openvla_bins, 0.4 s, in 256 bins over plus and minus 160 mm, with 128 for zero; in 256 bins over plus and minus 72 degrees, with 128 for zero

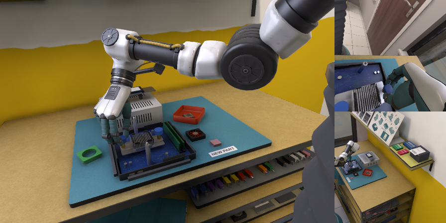R -123 69 552, 7 90 43, -43 42 -80, 18, tips 15 29 124, 23 62 125, 7 62 125, -10 41 58, -22 41 53. Base. Camera 356, -7 -90 -42

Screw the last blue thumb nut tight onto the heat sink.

128 128 128 133 202 162 8 128 128 128 128 128 128 128 128 128 128 128 128 128 128 127 128 128 128
